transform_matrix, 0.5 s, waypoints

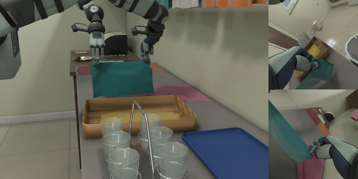R 587 42 154, 1 0 -100, 8 100 0, 0, tips 14 48 99, 20 54 104, 4 31 99, -8 36 47. L 388 57 156, -1 0 -100, 9 100 0, 0, tips 13 -34 103, 15 -45 105, 5 -37 104, -8 -36 47. Base. Camera 245 -888 342, 29 91 -29, 95 -30 0
right matrix: -0.997 0.080 0.006 0.587 0.080 0.997 -0.002 0.042 -0.006 -0.002 -1.000 0.154; gripper: 0.000; thumb: 0.014 0.048 0.099; index: 0.020 0.054 0.104; middle: 0.004 0.031 0.099; ring: -0.008 0.036 0.047
left matrix: -0.996 0.092 -0.006 0.388 0.092 0.996 -0.002 0.057 0.005 -0.003 -1.000 0.156; gripper: 0.000; thumb: 0.013 -0.034 0.103; index: 0.015 -0.045 0.105; middle: 0.005 -0.037 0.104; ring: -0.008 -0.036 0.047
base: 0.000 0.000 0.000

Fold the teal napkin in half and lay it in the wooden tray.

right matrix: -0.997 0.080 0.005 0.588 0.080 0.997 -0.007 0.046 -0.006 -0.006 -1.000 0.154; gripper: 0.001; thumb: 0.016 0.062 0.090; index: 0.018 0.042 0.100; middle: 0.003 0.028 0.097; ring: -0.008 0.035 0.047
left matrix: -0.996 0.090 -0.007 0.388 0.090 0.996 -0.007 0.062 0.006 -0.007 -1.000 0.156; thumb: 0.017 -0.060 0.089; index: 0.017 -0.032 0.099; middle: 0.003 -0.026 0.095
base: 0.000 0.001 0.000
